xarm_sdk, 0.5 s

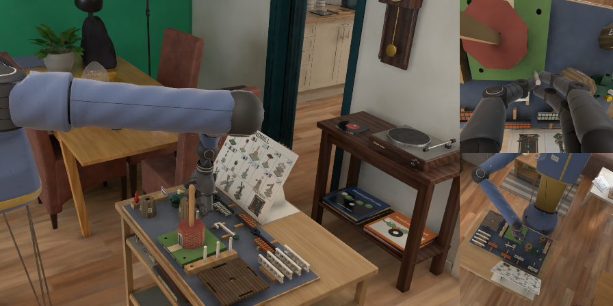R 723 -98 97, -4 9 -99, 3 100 9, 0, tips 0 -12 176, 15 13 178, -15 4 176. Base. Camera -174 -1420 1126, 55 71 -44, 80 -60 4
arm.set_servo_cartesian([723.4, -98.3, 96.7, 174.7, -2.3, 178.3])
arm.set_gripper_position(0)
arm.move_thumb(0.0, -12.4, 176.0)
arm.move_index(15.2, 13.3, 178.2)
arm.move_middle(-15.2, 4.3, 175.8)
base.move(0.0, 0.0, 0.0)

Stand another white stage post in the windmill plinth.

arm.set_servo_cartesian([723.3, -98.4, 96.6, 174.7, -2.3, 178.3])
arm.set_gripper_position(151)
arm.move_thumb(0.0, -25.6, 176.1)
arm.move_index(15.2, 24.4, 178.1)
arm.move_middle(-15.2, 22.8, 177.3)
